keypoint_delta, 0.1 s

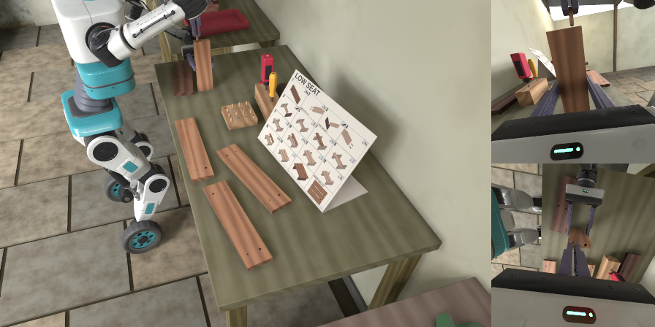R -196 724 1492, 0 100 0, 96 0 29, 6. L -181 881 1502, 30 -1 -95, -95 1 -30, 68. Base. Camera 998, 0 70 71, 100 0 0

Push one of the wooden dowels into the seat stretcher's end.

R500507501506500502494500498 L500501500513501505487502497 B500500500
